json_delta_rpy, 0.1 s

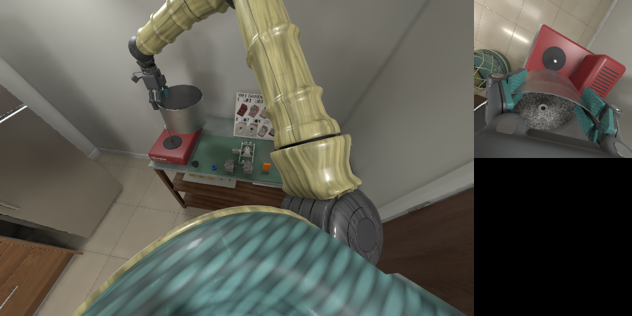R 901 -211 381, 3 2 -100, 78 -62 1, 96. Base. Head -39 52. Camera 111 -50 839, 47 -39 -79, -64 -77 0

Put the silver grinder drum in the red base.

{"arm": {"position": {"x": 0.3, "y": -0.1, "z": -3.8}, "grip": 1.00}}
